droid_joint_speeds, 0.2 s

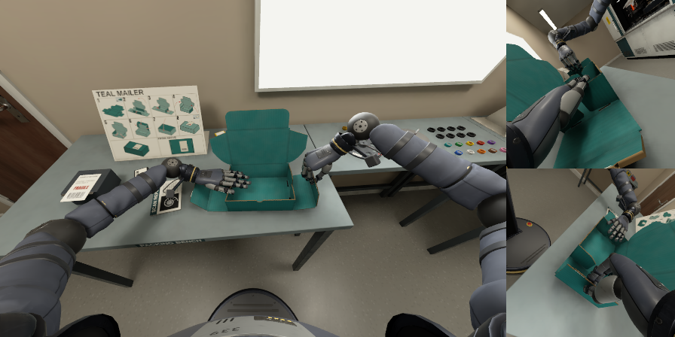R joints 68 54 -68 97 103 -77 -56, 490 -212 947, 0 -10 -100, -8 99 -10, 0, tips 15 40 124, 20 52 126, 4 52 125, -13 50 122, -28 50 109. L joints 45 42 -60 81 127 -61 -83, 492 96 859, -8 -49 -87, 3 87 -49, 27, tips 52 -105 74, 27 -144 97, 4 -150 106, -18 -144 98, -39 -122 87. Torso joints 701. Base. Head 0 48. Camera 127 -1 1411, 67 0 -74, 0 -100 0

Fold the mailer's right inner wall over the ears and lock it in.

[0.29, -0.32, -0.18, 0.15, -0.46, -0.28, 0.62, 1.00, 0.000, 0.000, 0.000, 0.000, 0.000, 0.000, 0.000, 0.000, 0.000, 0.000, 0.000, 0.000, 0.000, 0.000, 0.000, 0.00, 0.00, 0.00, 0.00, 0.00, 0.00, 0.00, 0.72, 0.000, 0.000, 0.000, 0.000, 0.000, 0.000, 0.000, 0.000, 0.000, 0.000, 0.000, 0.000, -0.004, -0.011, -0.017, 0.000, 0.000, 0.000, 0.00, 0.00, 0.00]
